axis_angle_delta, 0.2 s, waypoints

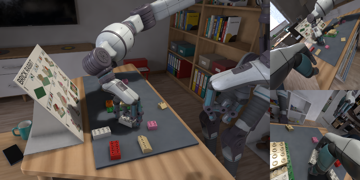R 698 95 31, -1 2 -100, -63 78 2, 49, tips 21 11 153, 21 106 154, 9 54 92. L 510 353 178, 0 0 -100, -85 53 0, 3, tips 21 -41 153, 24 -75 155, 9 -54 93. Camera 864 662 471, -29 -84 -47, -95 32 1

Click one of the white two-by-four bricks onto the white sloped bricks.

right position: 0.0 0.0 0.0; gripper: 4.4; thumb: 0.0 0.4 0.0; index: 0.0 -0.5 0.0; middle: 0.0 0.0 0.0
left position: 0.0 0.0 0.0; gripper: 0.3; thumb: 0.0 0.1 0.0; index: 0.0 0.0 0.0; middle: 0.0 -0.1 0.0
